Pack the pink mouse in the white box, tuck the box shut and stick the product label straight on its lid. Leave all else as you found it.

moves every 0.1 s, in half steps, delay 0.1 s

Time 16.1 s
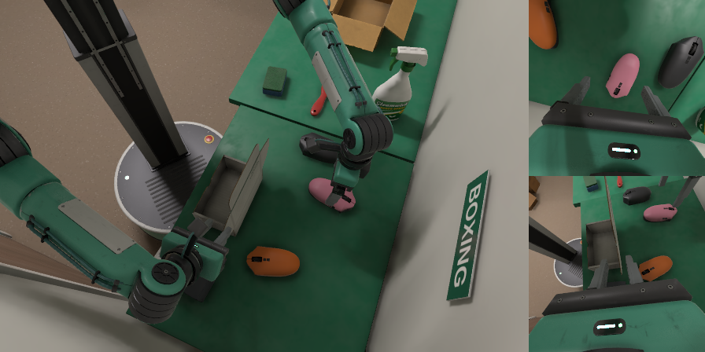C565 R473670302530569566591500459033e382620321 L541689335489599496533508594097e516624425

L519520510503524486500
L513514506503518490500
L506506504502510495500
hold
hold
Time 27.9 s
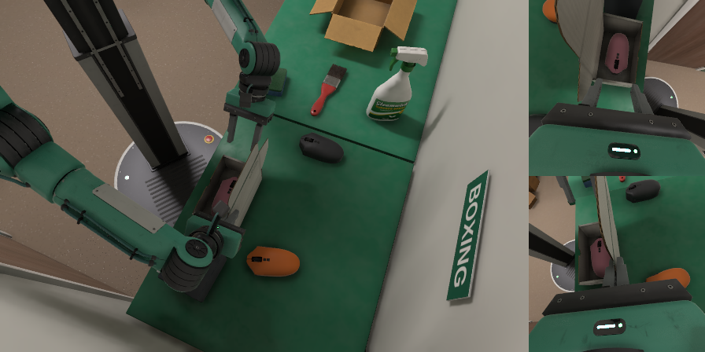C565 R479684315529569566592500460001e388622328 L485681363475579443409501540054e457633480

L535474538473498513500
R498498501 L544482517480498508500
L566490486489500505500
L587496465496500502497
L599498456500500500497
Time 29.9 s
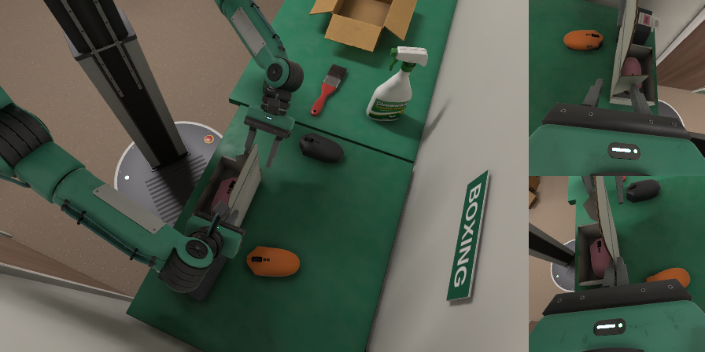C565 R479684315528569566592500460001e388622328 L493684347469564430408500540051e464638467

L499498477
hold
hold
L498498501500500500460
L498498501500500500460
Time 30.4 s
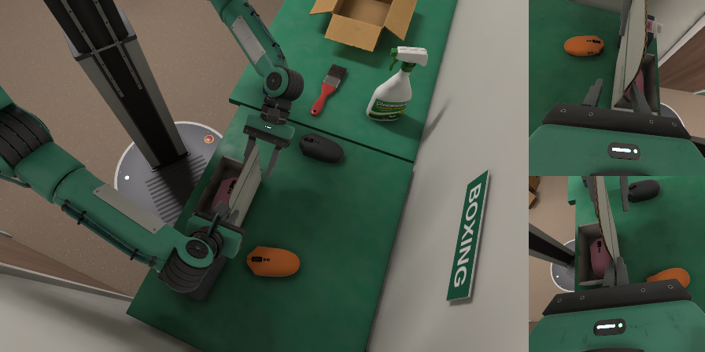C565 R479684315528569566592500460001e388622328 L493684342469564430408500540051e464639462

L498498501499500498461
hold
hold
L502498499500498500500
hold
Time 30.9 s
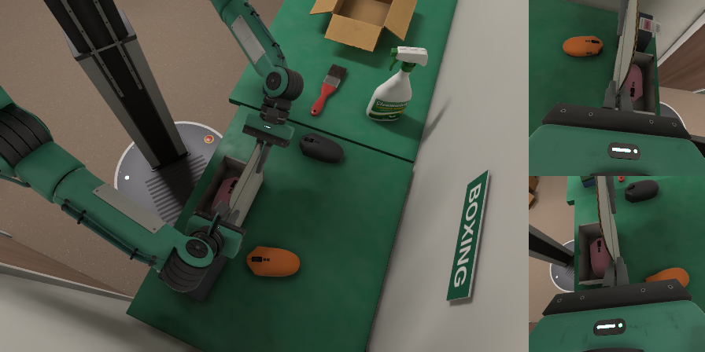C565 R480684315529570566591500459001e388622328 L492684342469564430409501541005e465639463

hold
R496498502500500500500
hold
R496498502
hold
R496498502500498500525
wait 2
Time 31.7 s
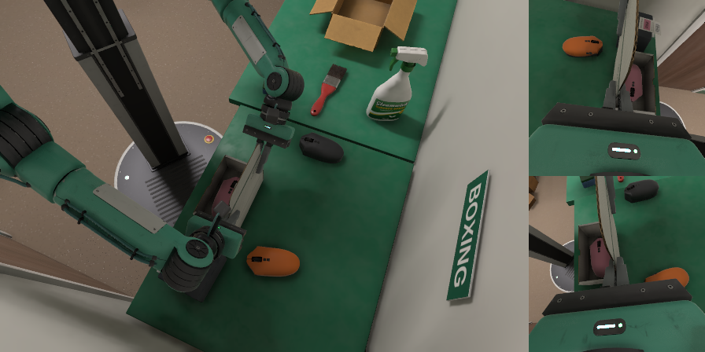C565 R480684315529569566591500459012e388622328 L493684342469564430409500541005e465639462

hold
R487498488
R466502458 L499498503
R450504436
R451504442 L501498502500502500500
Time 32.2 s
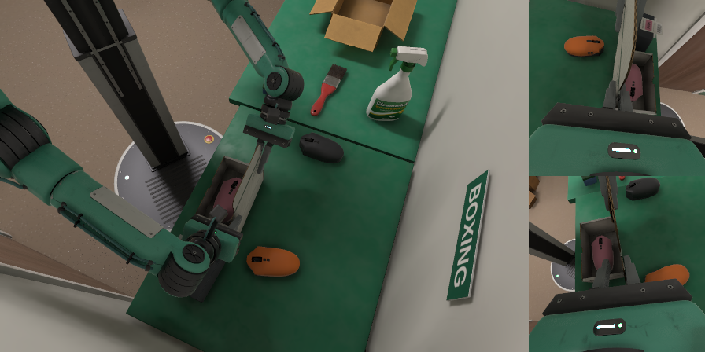C565 R475685309529570566592500460027e386620324 L493684342469564430409500540005e465639462

R454502467
R454500504
R456500535 L500498504498498496500
R463502554 L496498506496498491500
R474504558 L491498506491498482500
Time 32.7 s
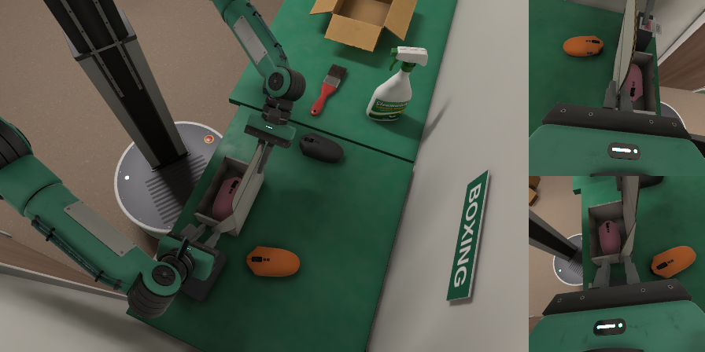C565 R464685307529570566591500460026e374627327 L493684342469564430409502542005e465639463

R477508555 L485500506488498475500
R478510546 L481502508485500467500
R478510531 L481502508484500466500
R480510519 L481504508483500464500
R481510512 L481506506484500466500
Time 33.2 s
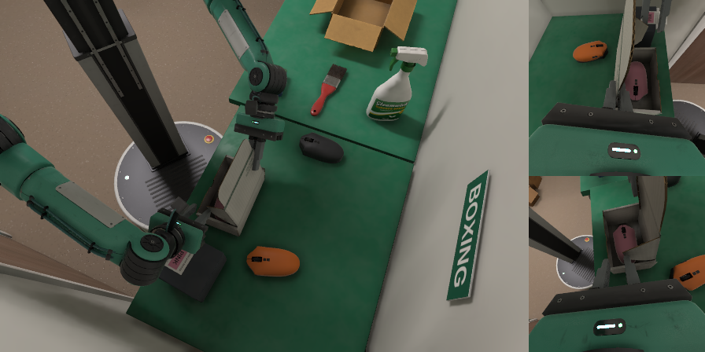C565 R458688318529570566591500460026e366633334 L490685344487561422413531539005e454637471

R484510509 L481508508484500466500
R484512509 L482510509484500466500
R485514506 L482510509485500467500
R486512502 L483510507486502471500
R484502493499502498500 L487508505488502475500
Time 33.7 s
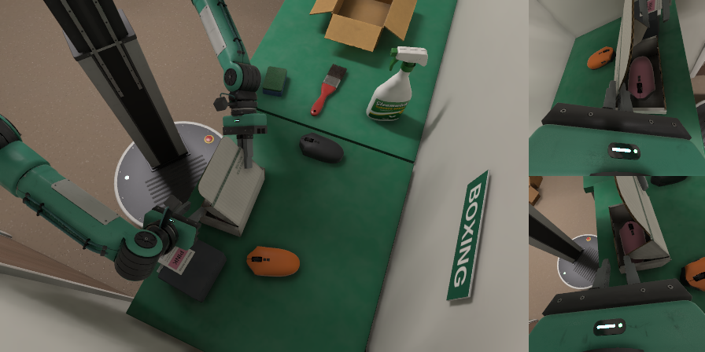C565 R454692320529570566592500460026e364634336 L486687346504552414427560533005e449634476

R481486475 L491508506490500480500
R482466466496510502490e474496483 L493506505491500482500
R488440481493522505500 L491506504492500481500
R493424503492534507493 L491504506493500483500
R496420512491538506500 L493502505
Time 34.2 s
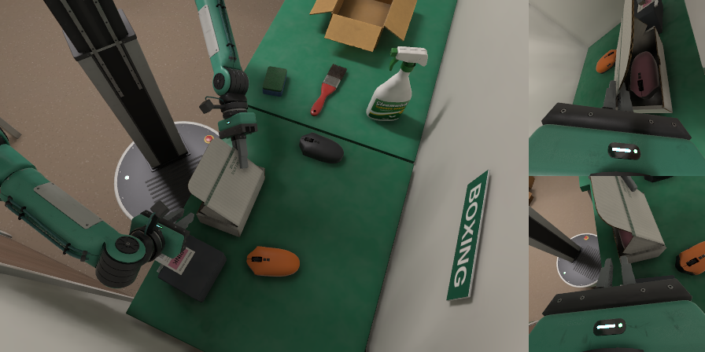C565 R451685315533572561588500452016e357634335 L484689346514541410441577526005e453633480

R500422515491536506491
R504430520491532506500
R510446530493528505500
R522472554497518503500
R532494580499508503500
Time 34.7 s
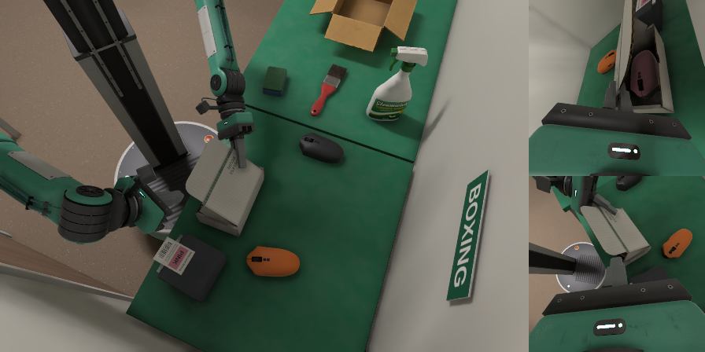C565 R452666321546578542567500426000e348639346 L483690347515540409444579525005e454633481

R539506596
R542512599
R542514599
R533512582
R515506543
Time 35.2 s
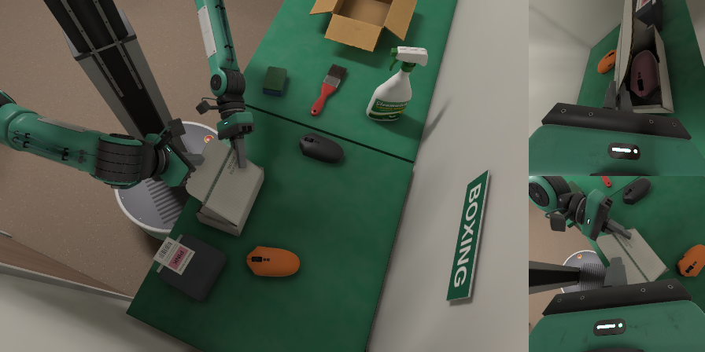C565 R463669346546579541566500425000e354642360 L483690347515539409444579525005e454633481

hold
R497498499
hold
hold
hold
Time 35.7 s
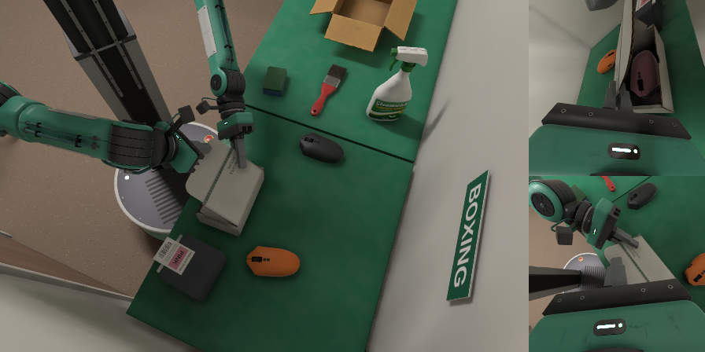C565 R464669349546579541566500425000e354642361 L483690347515540409444579525005e454633480

R501500502
hold
hold
hold
R486520508
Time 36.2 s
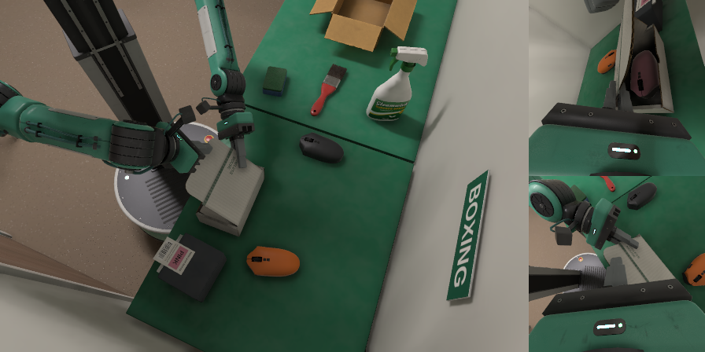C565 R465669349546579541566500425000e354642361 L483690347515540409444579525005e454633480

R477542512499496498500
R475554512
R485556506 L498498501
R501558502
R516556496
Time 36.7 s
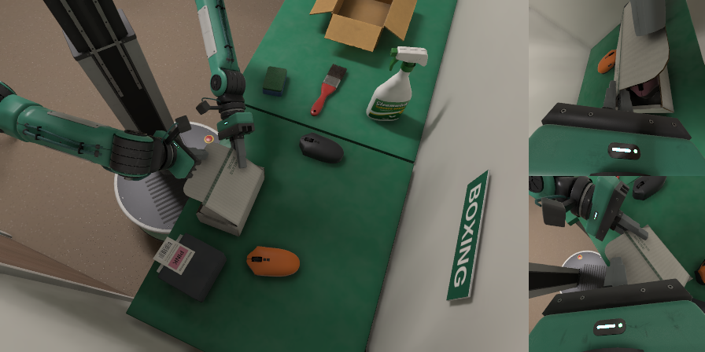C565 R461683351546579541568500426000e350643363 L483690347515540409444579525005e454633480

R530546490
R540534486
R530522488 L496500502496502495500
R515516494 L494502502494502490500
R502516499e503500492 L493506503492500481500
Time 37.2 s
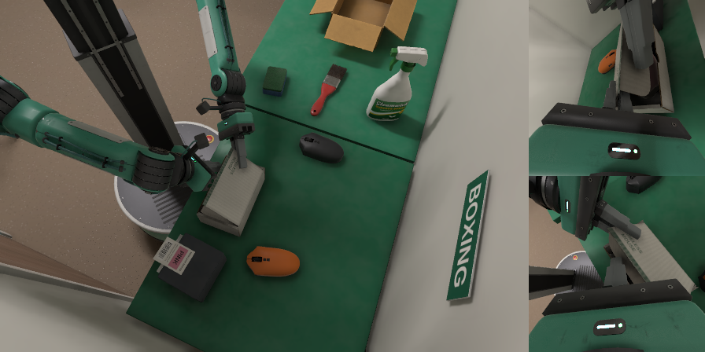C565 R468692348546579542568500426000e358642361 L484690347516537409447581524005e457632481

R493516503 L489508505490500476500
R487512505 L487510505488502475500
R484504509 L489510505488502477500
R480490510 L493510503492502481500
R476476510 L493508503495500487500
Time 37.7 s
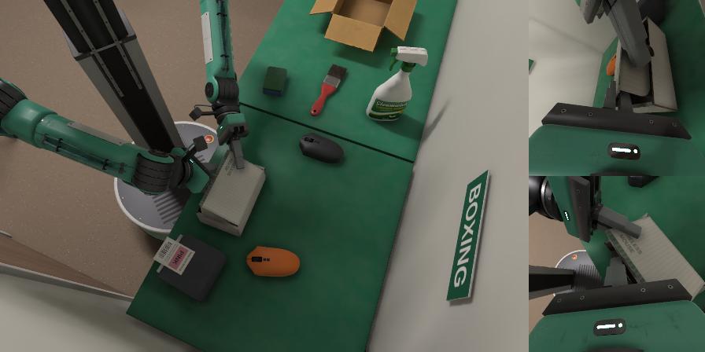C565 R465695349546579541568500426000e355642361 L482693347523525406464592516005e461633480

R477450501
R484432492
R507446480
R528474469 L499498503500500500500
R542498459
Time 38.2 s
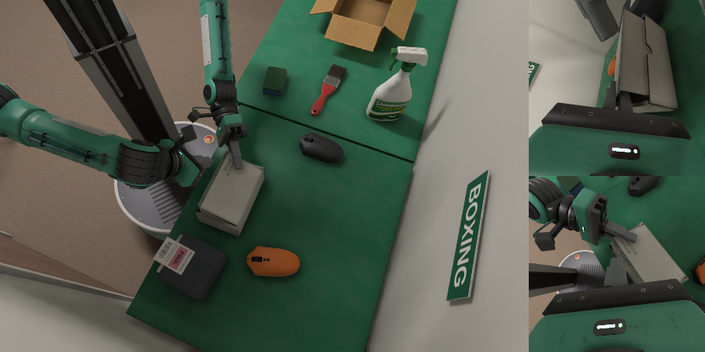C565 R465683345546579541567499426000e354642359 L481694347524523406468593515005e462633479

R543512457
R526528468
R509536479
R498524490
R498506496 L498498501
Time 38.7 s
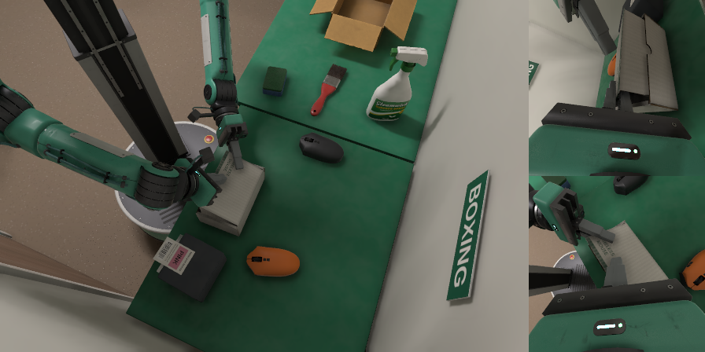C565 R471689338546579542568500426000e362640355 L482694348524524406468593515005e462633480

hold
R498498501
L498498501500500500510
L496496502500500500506
L496494502497500499508
L496492502
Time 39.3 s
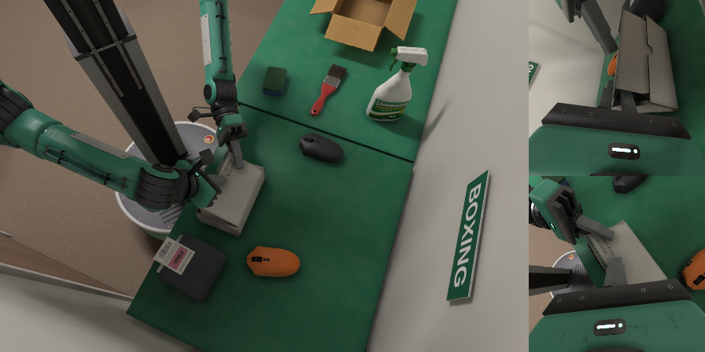C565 R471689337546579541567499426000e362640355 L481693348524524406468593516015e462633480

L494492507500500500509
L488488529
L483484554
R498500501 L479478575
R496504502 L478476580501502502497
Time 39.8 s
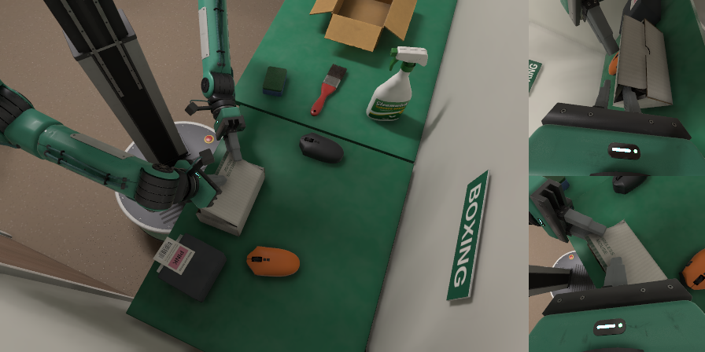C565 R471689337546579541567499426000e362640355 L480691353524524406468593515024e460630485

R494512502 L484478561504506509500
R491522504 L488480535508510519494
R491526504 L496480512510510524500
R493526503 L501480502512512525500
R494526502 L503484497513510523500
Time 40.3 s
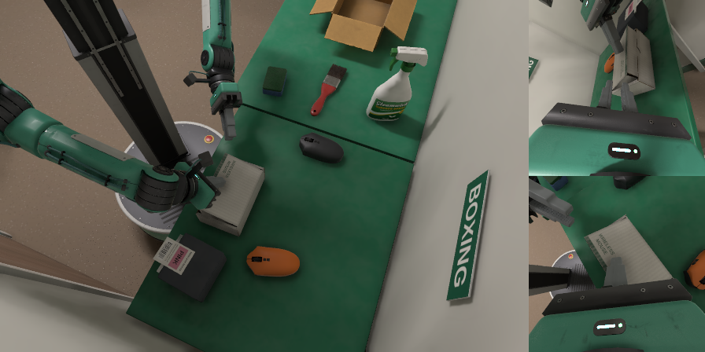C565 R470694338546579541567499426000e361641355 L476685367513532406456587524017e467620499

R496524502 L504488494512508519496
R496520502 L503490492509506516500
R498512501 L504494494507504512500
R498506501 L501496497
hold
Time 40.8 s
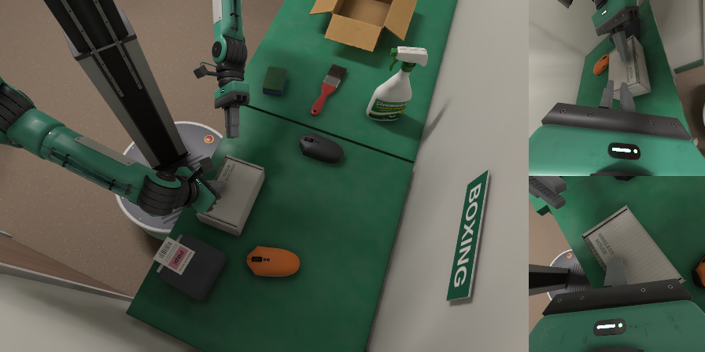C565 R469699338546579541567499426000e362641356 L478683365502542409446577534013e470620499

hold
R495486498492500497510e484500498 L500496496505502507503
R491472493484502492500 L503494490510502513497
R482466483476504488500 L504494490510502515500
R471466477471504486505 L503496490510502515500
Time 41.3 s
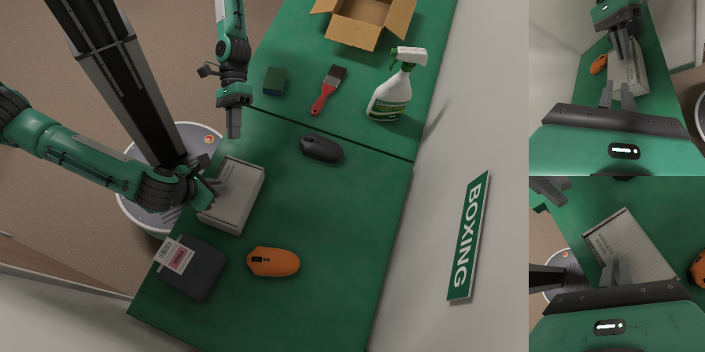C565 R468696337549580534567491426010e356641357 L478682364498546411441571538010e469621498

R461472468465504484500 L508496488513500516500
R457482463465504482506 L509498485515498520497
R454490460465504482500 L509498485515498522500
R454494460465504482506 L511498485515496522495
R452498461465504484500 L513498484515492520500
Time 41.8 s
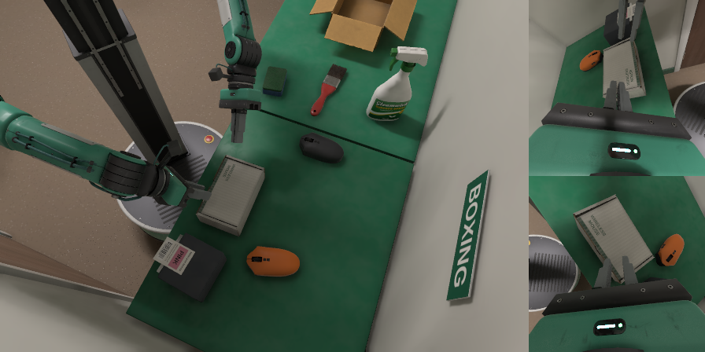C565 R458691327562578507560458432027e337642362 L481682360489556418429554546000e465626492

R452500461467504483505 L511498485515490520500
R452500461465504482500e436490513 L511498485515488522500
R452502461465504482500 L511498485515488522500
R452502461465504482500 L511498485515486522500
R452502461465504484500 L513498484513484523500
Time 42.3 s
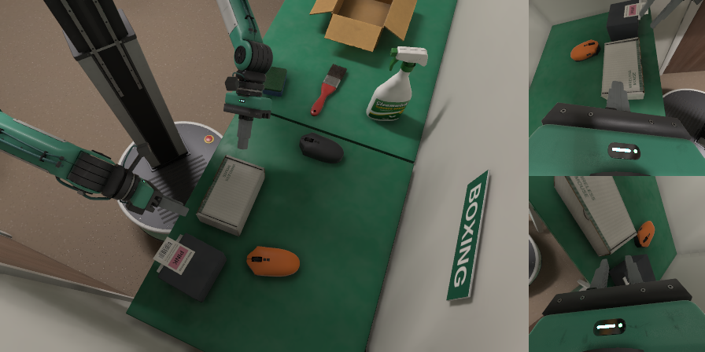C565 R445691317573565481549430448032e321639366 L485682356485564425416532544000e461632483

R453502463465506484500 L513498484513482521500
R453502463465506482500 L511498485513480521500e490516465
R453502465466504481500 L512498487511482521500e494514468
R456502466468504485500 L512500487510484520500e492514469
R463500472473504487500 L509498490509484516500
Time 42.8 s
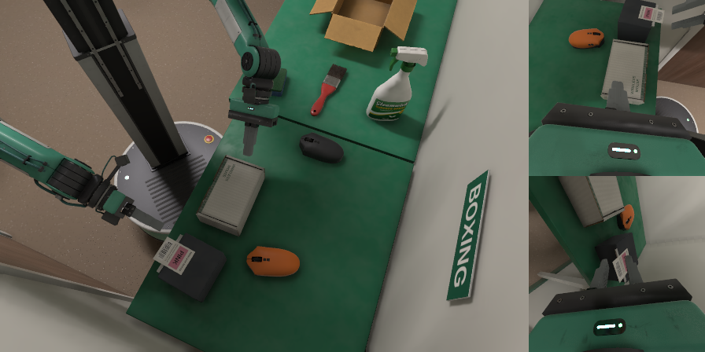C565 R433692306581544461535410473032e311636369 L488682352483569430405508531000e458636473

R471498482481504490500 L506498493505488513500
R484498492489502494500 L503498497503494507500
hold
hold
hold
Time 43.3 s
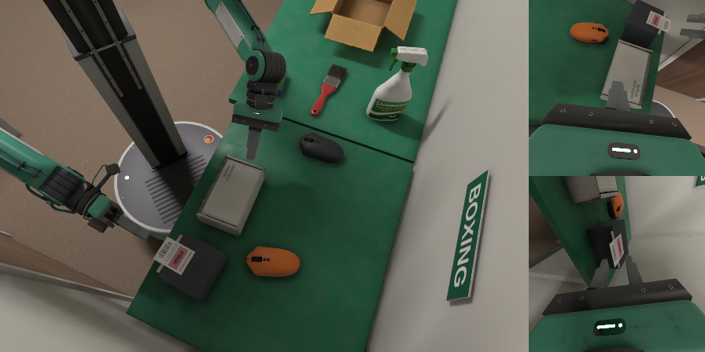C565 R428692303582534454529406484032e309635370 L490682350482571432403500525000e457637470

hold
R514508486
R529516471
R534516471
R531512481
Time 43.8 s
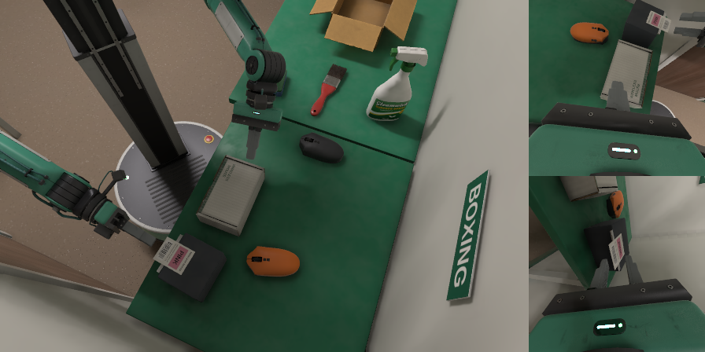C565 R433695298582533454529406484032e314637365 L490682350482571432403500525000e457637470

R527510487
R524508490
R513504495
R504500498
hold
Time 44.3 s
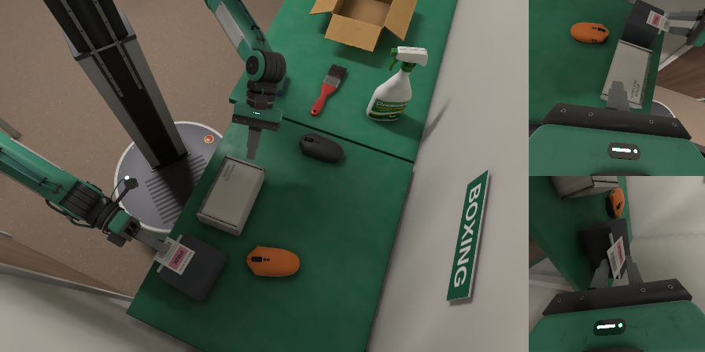C565 R438697295582534454529406483032e320638362 L490682350482571432403500525000e457637471

R498498501500500500468
hold
hold
hold
hold
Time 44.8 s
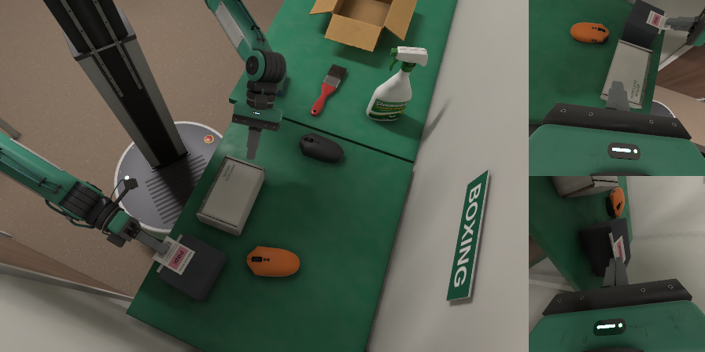C565 R438697295582534454529406483000e320638362 L490682350482571432403500525000e457637471

hold
R496480510
R496462523500498500500
R505452545500496500500
R522452560500496500500
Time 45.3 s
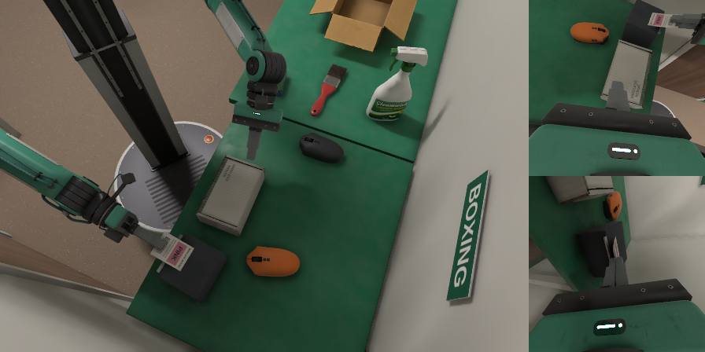C565 R438690300583534456530406484000e317638367 L490682350482571432403500525000e457637471

R540460572500496500500
R551470578500494500500 L501498502
R559480582497494499500
R564486582499494498500
R565492580500494500500
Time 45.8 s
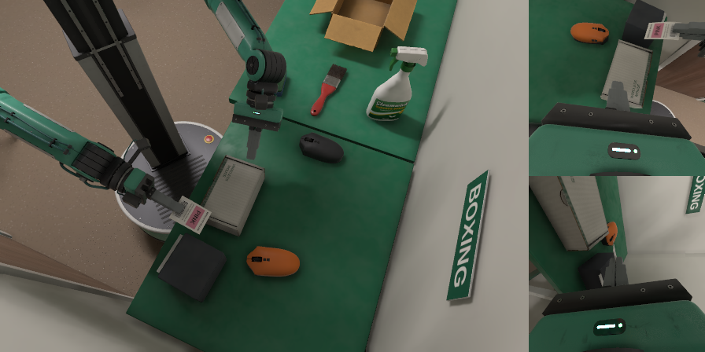C565 R452683320585534460530406485000e325640383 L490682350482571432403500525000e457637470

R565498580500494500500
R560508568500496500500
R556518557500496500500
R543530537500496500500
R528532517500496500500
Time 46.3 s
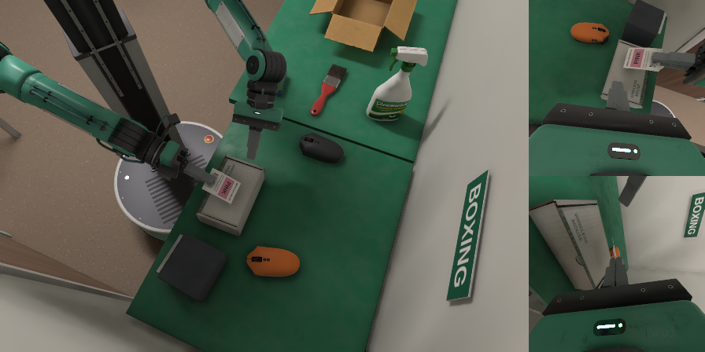C565 R468687337587534463531406487000e339641394 L490682350482571432403500525000e457637470

R510522504
hold
hold
R499496503
R499500503 L497500497
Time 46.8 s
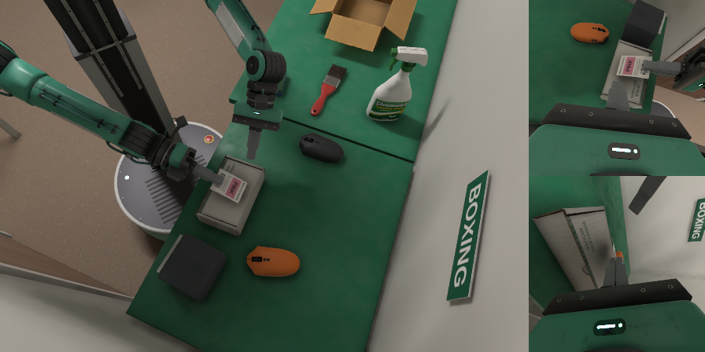C565 R469690337587534464531406487000e341642392 L490682350482571432403500525000e457637470

R500516500498500496500 L488510475
R501530497497502493500 L478522451
R501532497495502489500 L473526438
R501524497495500487500 L473526438
R498514501495500489500 L477528449
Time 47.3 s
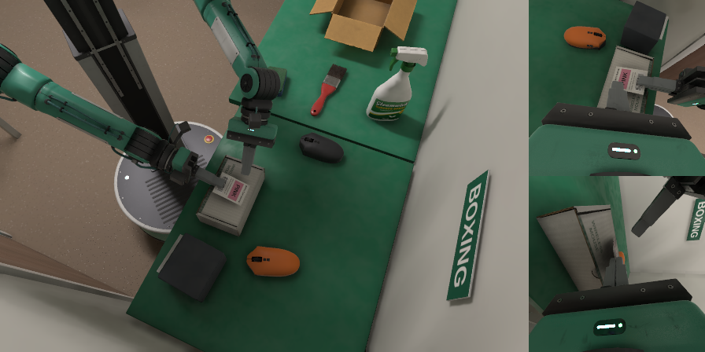C565 R470696337589526462524404490000e343642388 L485687338482571432403500525000e454640459

R497506503 L482530462
L488534477
L490534487
L496528495
L497520499
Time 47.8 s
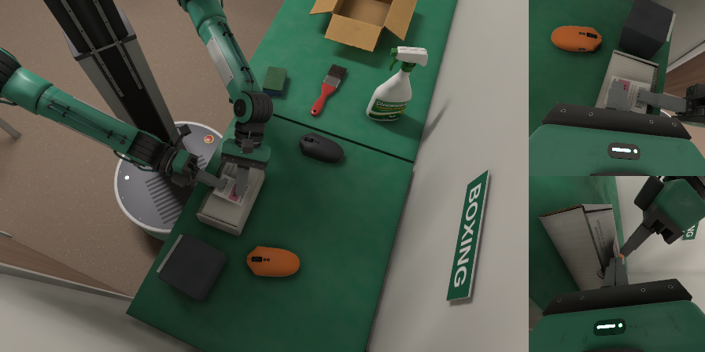C565 R470697337589524462522403491000e343642387 L482695331482571432403500525000e453642453

L499512503
R498500501
L499508503
hold
R500498500500500500510
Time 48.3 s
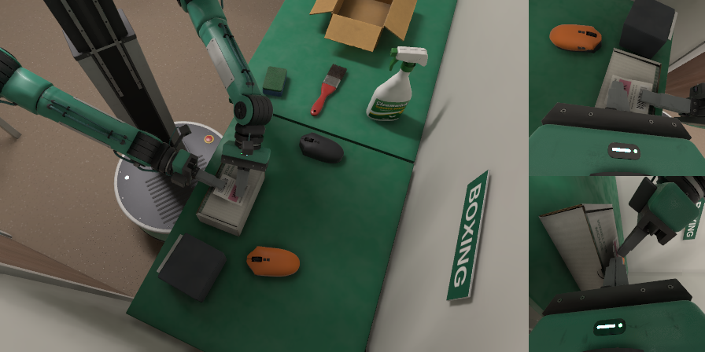C565 R470697337589524462522403491000e343642387 L482697331482570431403500525000e453642452

R500496500500500500508
R498496501 L499506503
R498496501
R494494502500500500503
R476490510
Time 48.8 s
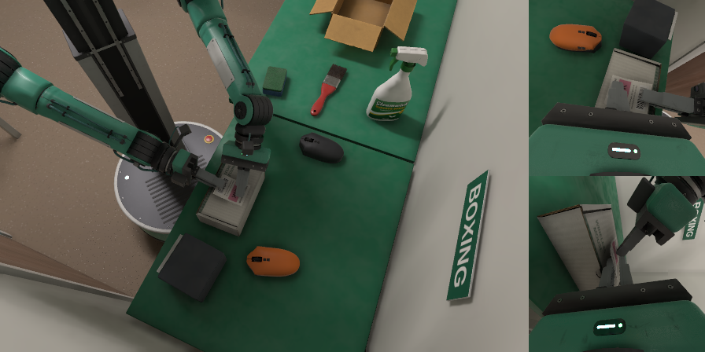C565 R470697337589524462522403491006e343642387 L482697331482570431403500525000e453642452

R456484518499500498508
R443478523
R440470527500500500517
R443462525 L495502504
R449458523500500500518 L493498505e502500506
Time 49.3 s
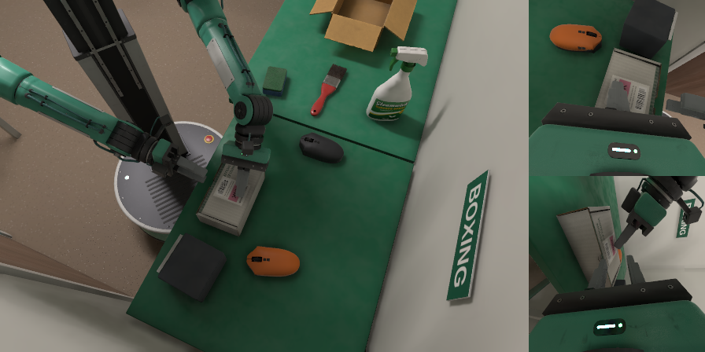C565 R456690343589524462522403490037e328639394 L482697331482570431403500525000e453642452

R452454520 L486494508
R452454520499500498511 L480488510
R456460518 L474494511
R464468517 L474504511
R482482509 L481510508
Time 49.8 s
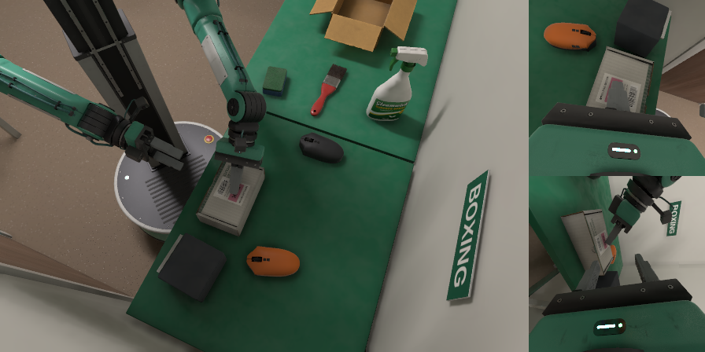C565 R444680348589524462522403490066e315634401 L477696333483571432403500525000e450641455

R495492504 L490510506
L495502504
L493496505
L487490505
L481486508
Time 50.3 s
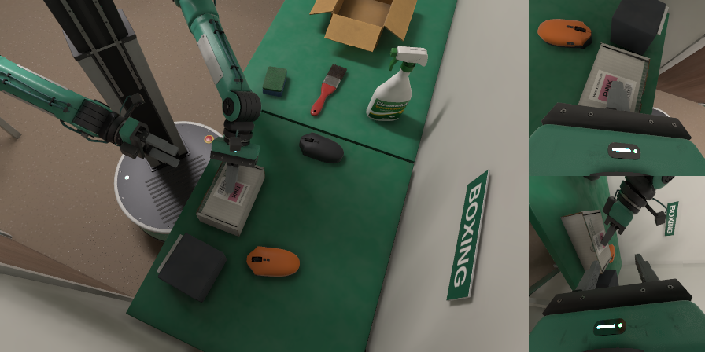C565 R444679348589524462522403491066e314634401 L475696334482571432403500525000e448641456

L477494512
L475504512
L480510508
L489512505
L496508502
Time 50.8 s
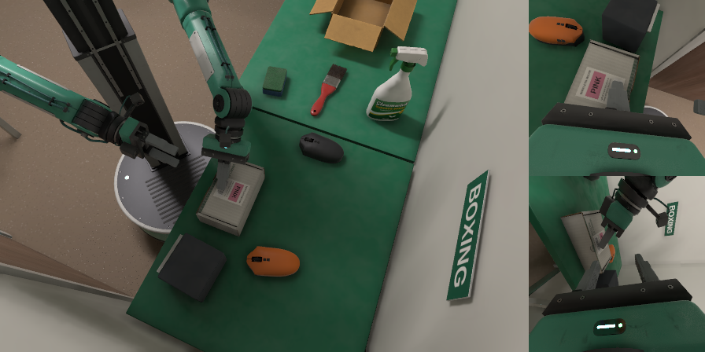C565 R444679348590524462522403491066e314634401 L470697336483571432403500525000e444640458

hold
L499504503
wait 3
L499482503
L500460506500500500520
L508444519500500500500
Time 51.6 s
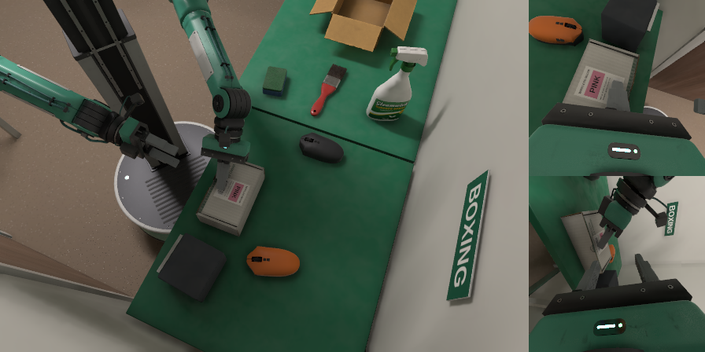C565 R444679348590524462522403491066e314634401 L470696337482571432403500525000e444640459

L514444535500500500533e509490537
L519444546
L521442552500500500525
L522442554
R498500501 L520446548
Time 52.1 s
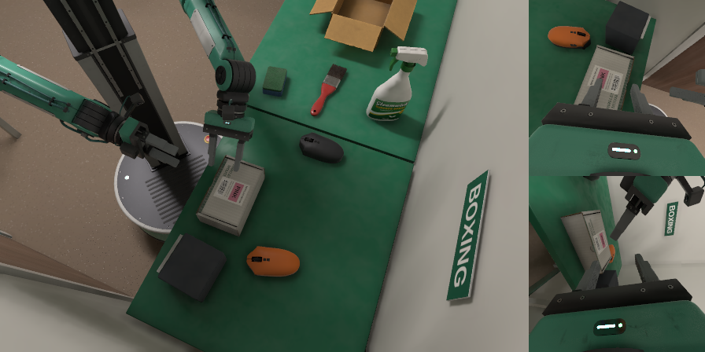C565 R444679348590524462522403491066e314634401 L473681346483571431403500524064e445637468

L511468528
L505488511
hold
hold
hold
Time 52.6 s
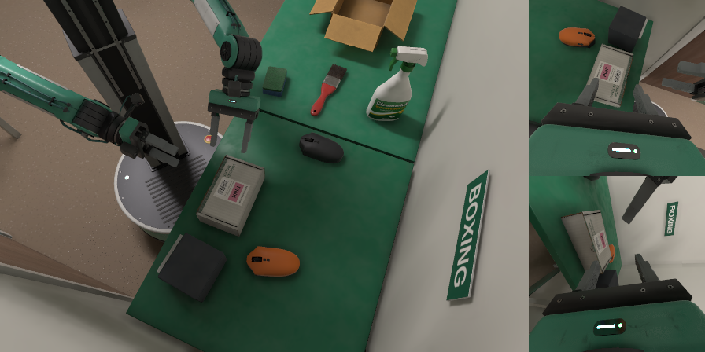C565 R444679348590524462522403491066e314634401 L476674352483571432403500525066e446635474

hold
hold
hold
hold
hold
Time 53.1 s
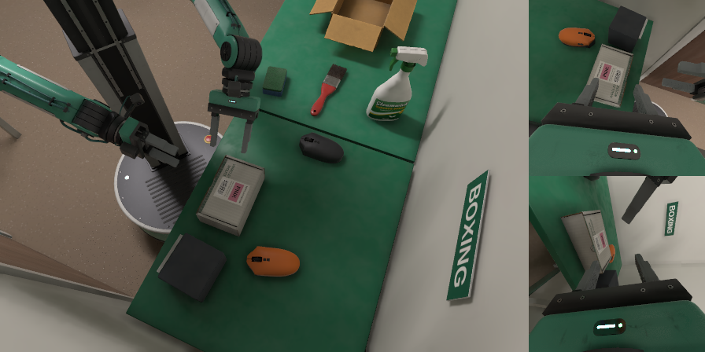C565 R444679348590524462522403491066e314634401 L476674352483571432403500525066e446635474

hold
hold
